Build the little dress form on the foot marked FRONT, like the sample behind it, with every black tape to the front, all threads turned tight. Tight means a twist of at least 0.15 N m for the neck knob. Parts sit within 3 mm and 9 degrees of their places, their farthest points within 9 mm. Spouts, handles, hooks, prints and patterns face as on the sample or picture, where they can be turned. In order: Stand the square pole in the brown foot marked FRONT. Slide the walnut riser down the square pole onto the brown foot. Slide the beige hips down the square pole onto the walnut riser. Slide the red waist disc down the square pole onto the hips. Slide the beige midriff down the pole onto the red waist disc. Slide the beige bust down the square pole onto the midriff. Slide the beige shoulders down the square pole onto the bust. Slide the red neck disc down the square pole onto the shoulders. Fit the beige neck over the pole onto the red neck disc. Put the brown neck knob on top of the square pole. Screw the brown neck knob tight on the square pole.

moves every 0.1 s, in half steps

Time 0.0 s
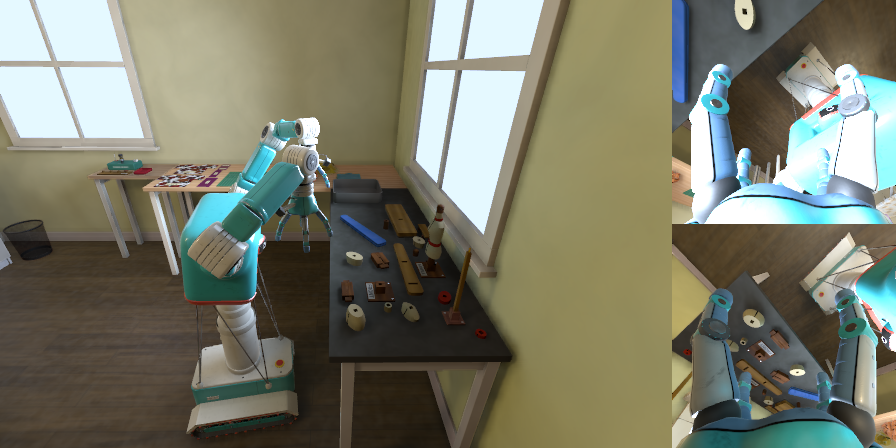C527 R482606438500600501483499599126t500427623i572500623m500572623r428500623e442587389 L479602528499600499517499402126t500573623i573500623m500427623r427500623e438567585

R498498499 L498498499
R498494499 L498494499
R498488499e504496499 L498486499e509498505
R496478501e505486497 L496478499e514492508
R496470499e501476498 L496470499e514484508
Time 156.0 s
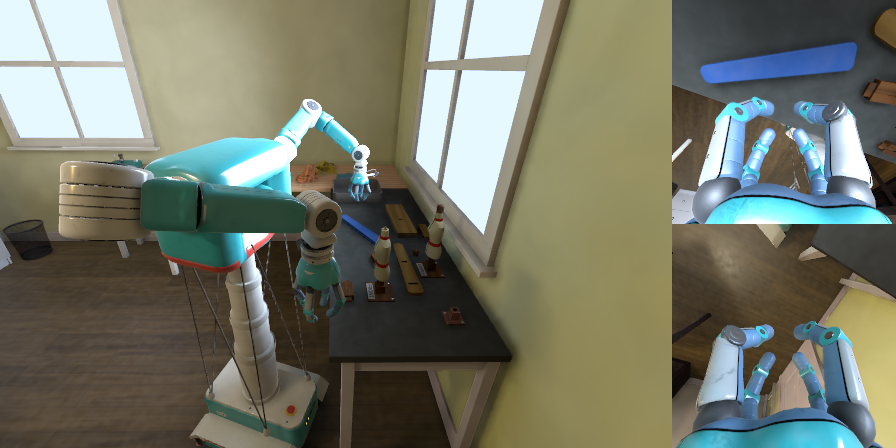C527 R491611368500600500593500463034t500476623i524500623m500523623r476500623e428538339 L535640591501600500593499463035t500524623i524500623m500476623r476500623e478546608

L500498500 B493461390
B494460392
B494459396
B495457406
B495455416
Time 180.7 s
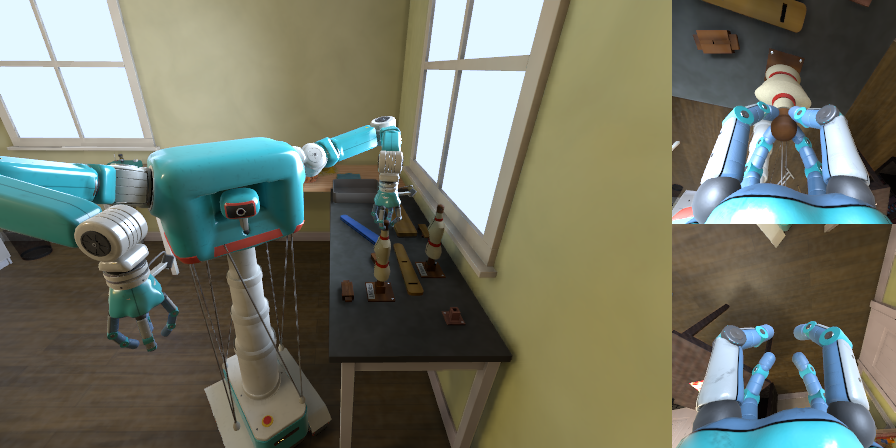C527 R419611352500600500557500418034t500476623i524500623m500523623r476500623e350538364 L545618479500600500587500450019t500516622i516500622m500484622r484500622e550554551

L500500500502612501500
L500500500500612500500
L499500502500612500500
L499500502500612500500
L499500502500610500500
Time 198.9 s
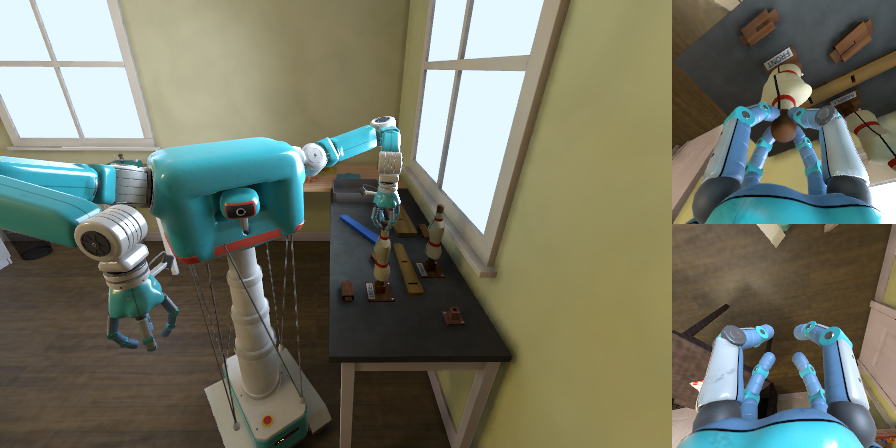C527 R419611352500600500557500418034t500476623i524500623m500523623r476500623e350538364 L545619479500600500480500598019t500515622i515500622m500483622r484500622e549554551

L500500500500524500500
L500500500500504500500
hold
Lt500489495i484500492m500517492r517500492
L499496502t500496499i494500498m500506498r506500498
L499492502t500501500i501500500m500499500r499500500
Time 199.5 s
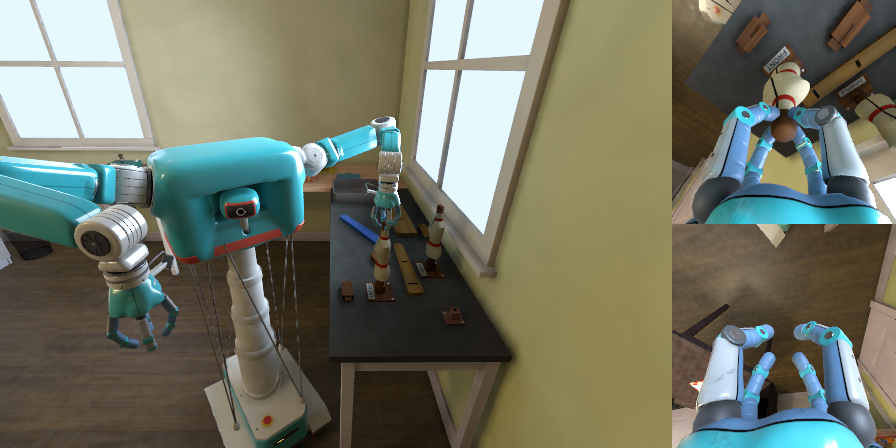C527 R419611352500600500557500418034t500476623i524500623m500523623r476500623e350538364 L545619479500600500491500600020t500516623i516500622m500483623r483500623e549554551

Lt500502500i502500500m500498500r498500500
L500494500500492500500t500503499i503500499m500497499r497500499
L498494501500456500500t500504499i503500499m500497499r497500499
L498496501500414500500t500505500i505500500m500495500r496500500
L499498502500394500500
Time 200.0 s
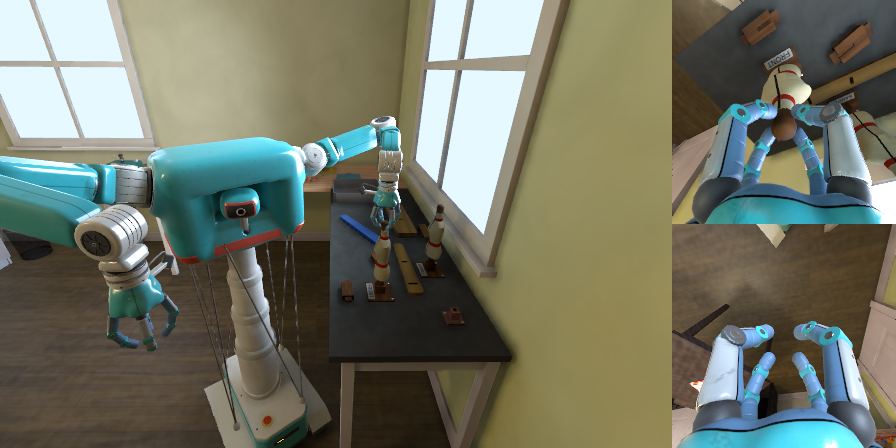C527 R419611352500600500557500418034t500476623i524500623m500523623r476500623e350538364 L545618479500600500469500595028t500520622i520500622m500479622r479500622e549554551

L500498500498392499500i503500501m500498501e498492499
L500498500498392499500
L499496502498390499500
L499498502500390500500r499500500
L499498502500390500500t500501500
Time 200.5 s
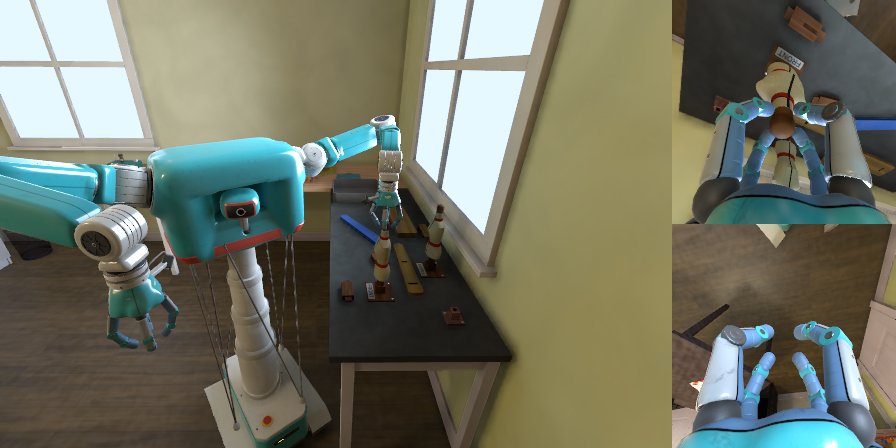C527 R419611352500600500557500418034t500476623i524500623m500523623r476500623e350538364 L545618479500600500401500515033t500523623i523500623m500476623r477500623e549553551

L500498500498390499500
L499498502498392499500
L498498501498392499500
L498498501498390501500
L500498500498390501500
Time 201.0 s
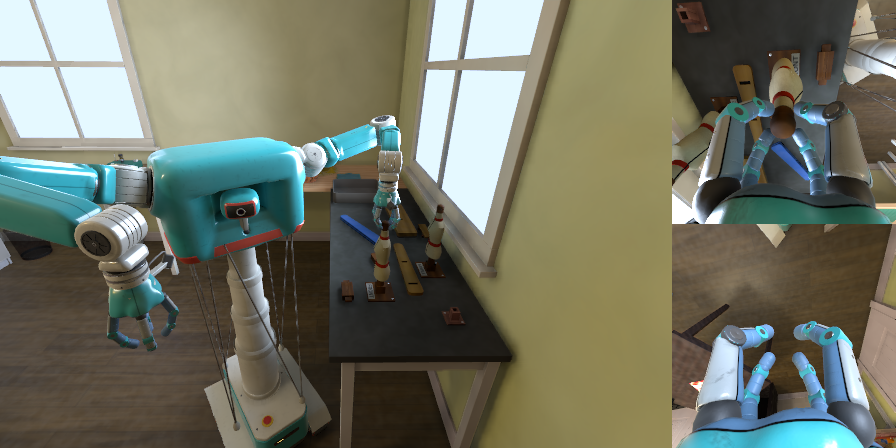C527 R419611352500600500557500418034t500476623i524500623m500523623r476500623e350538364 L545618479500600500434500425034t500524623i523500623m500476623r476500623e549553551

L499498502500390500500
L498498501500392500500
L498496499498392499500
L500496500498390499500
L499498502500390500500
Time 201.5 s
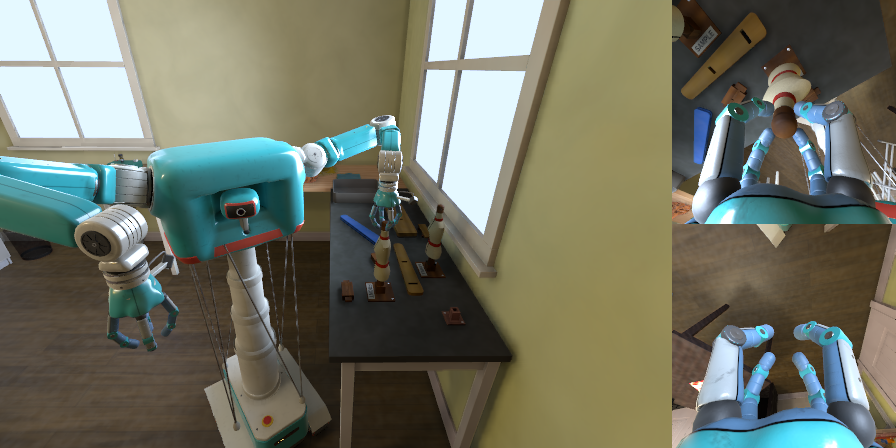C527 R419611352500600500557500418034t500476623i524500623m500523623r476500623e350538364 L545618479500600500528500404034t500524623i523500623m500476623r476500623e549553551

L499498502500390500500
L499498502500392500500
L499498502498392499500
L499498502498398499500
L500498500500434500500
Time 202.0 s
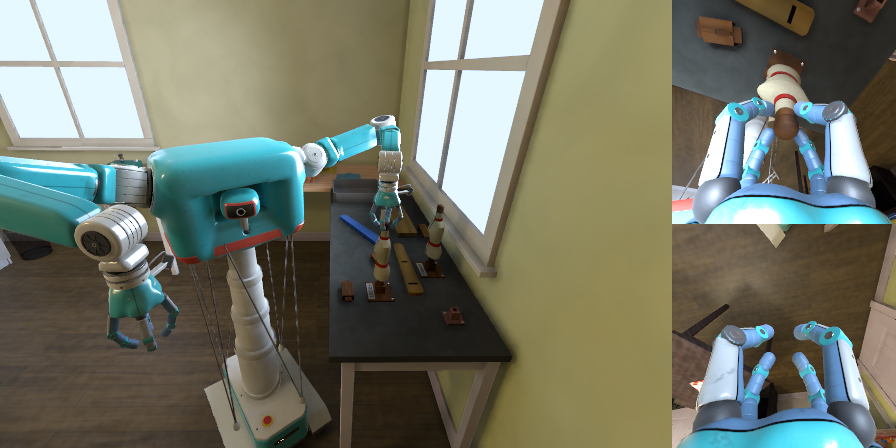C527 R419611352500600500557500418034t500476623i524500623m500523623r476500623e350538364 L545618479500600500596500471034t500524623i523500623m500476623r476500623e549553551

hold
L498496499500496500500
L498496501
hold
L499498502t500497500i496500500m500505500r504500500
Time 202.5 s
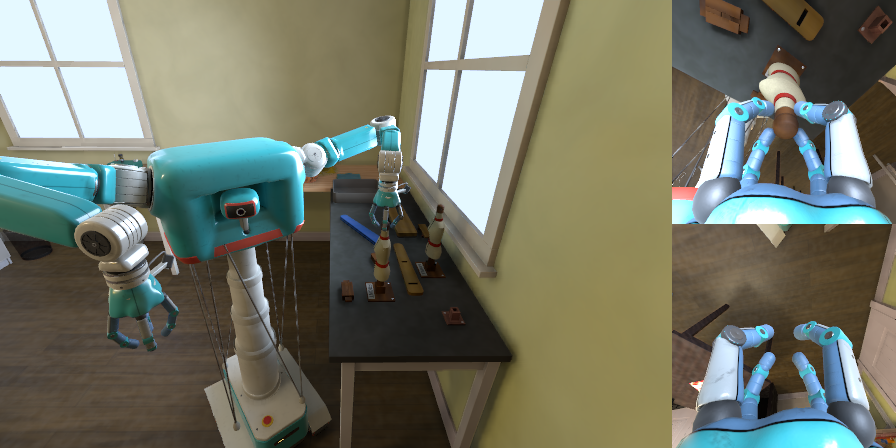C527 R419611352500600500557500418034t500476623i524500623m500523623r476500623e350538364 L545618479500600500598500482034t500524623i523500623m500476623r476500623e549554551

Lt500496500i495500500
Lm500506500r505500500
Lt500496500i495500500m500506499r505500500
Lt500496501i495500500m500506500r505500500
Lt500498500i495500500m500506500r501500500
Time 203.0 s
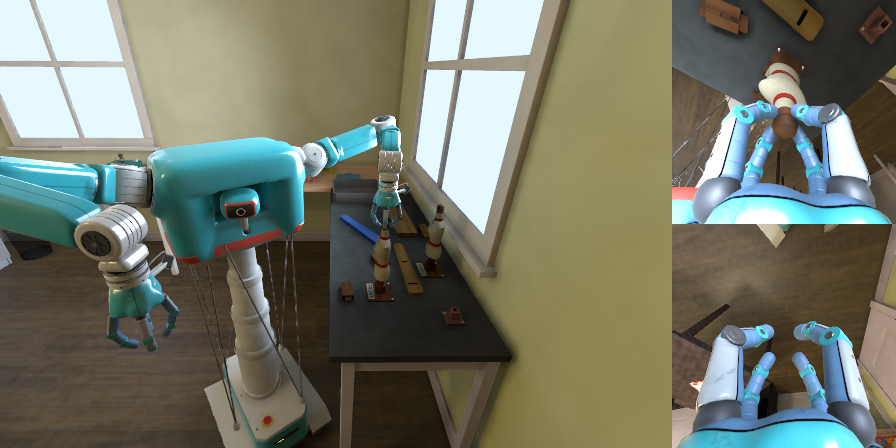C527 R419611352500600500557500418034t500476623i524500623m500523623r476500623e350538364 L545618479500600500598500481024t500520623i518500623m500482623r481500623e549554551

Lt500496498i493500497m500507497r507500497
Lt500488493i482500490m500519489r519500490
Lt500480488i472500481m500528480r529500481
Lt500482489i475500483m500526482r527500483
Li475500483m500525483
